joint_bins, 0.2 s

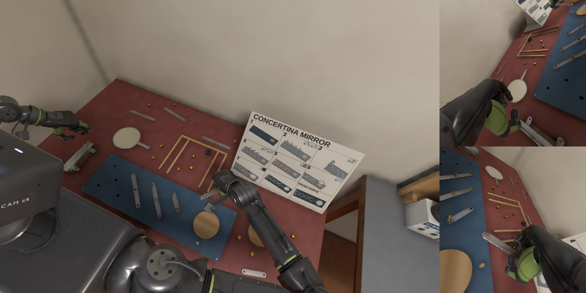R joints 59 79 -76 131 73 -45 3, 357 -219 87, 0 0 -100, 64 77 0, 5, tips 17 31 107, 18 58 108, 7 44 67, -10 41 59, -22 41 54. L joints 111 115 -107 134 95 -61 -16, 292 359 160, 1 0 -100, -82 57 -1, 10, tips 18 -29 106, 18 -65 108, 6 -44 74, -10 -41 66, -21 -39 59. Torso joints 457. Base. Camera 77 -300 838, 52 18 -84, 41 -91 6

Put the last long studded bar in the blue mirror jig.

145 106 112 133 128 120 125 4 128 128 128 128 128 128 128 128 128 128 128 128 128 128 128 128 128 128 128 128 128 128 28 128 128 128 128 128 128 128 128 128 128 128 128 128 128 128 128 128 128 128
